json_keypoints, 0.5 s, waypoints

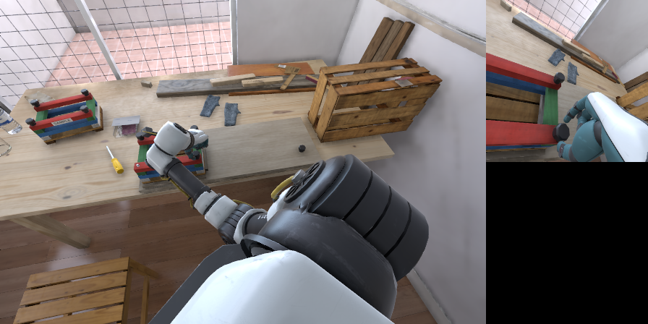R 496 -333 167, 1 0 -100, 41 -91 0, 20, tips 10 22 124, 16 71 126, 6 45 63, -10 42 57, -22 42 51. Base. Head -51 54. Camera 38 -60 793, 37 -45 -81, -77 -64 0
{"arm": {"points": [494.1, -332.9, 287.4, 487.4, -314.2, 167.3, 503.7, -351.0, 167.5], "thumb": [10.4, 22.4, 123.6], "index": [16.1, 70.8, 126.0], "middle": [6.4, 44.6, 63.2], "ring": [-10.3, 42.3, 56.8], "little": [-21.9, 41.8, 51.4]}, "base": [0.0, 0.0, 0.000], "head": [-0.882, 0.939]}

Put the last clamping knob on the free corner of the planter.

{"arm": {"points": [453.1, -374.2, 301.0, 452.1, -358.7, 179.6, 470.2, -403.7, 183.4], "thumb": [15.0, 16.9, 124.6], "index": [15.2, 76.6, 125.6], "middle": [6.4, 43.7, 73.3], "ring": [-10.3, 40.3, 65.2], "little": [-20.8, 39.0, 59.0]}, "base": [0.2, -0.1, 0.000]}
